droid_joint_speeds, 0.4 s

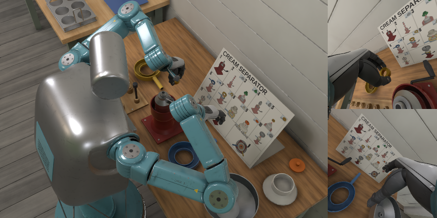R joints 103 58 -38 141 87 -115 73, 421 -239 263, 0 0 -100, 100 0 0, 96, tips 15 -12 123, 21 106 124, 4 106 125. L joints 127 12 -82 116 81 -115 123, 470 35 225, 1 0 -100, -90 -44 -1, 30, tips 15 -24 124, 22 -68 125, 4 -70 126. Torso joints 131. Base. Camera -68 -804 1333, 30 53 -80, 86 -51 -1

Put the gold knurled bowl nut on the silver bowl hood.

[0.02, -0.01, 0.01, -0.01, 0.02, -0.02, 0.01, 0.00, 0.000, 0.000, 0.000, 0.000, 0.000, 0.000, 0.000, 0.000, 0.000, 0.69, -0.41, -0.25, -0.17, 0.94, 0.17, 0.91, 0.84, 0.000, 0.000, 0.000, 0.000, 0.000, 0.000, 0.000, 0.000, 0.000, -0.005, 0.000, 0.000, 0.000]
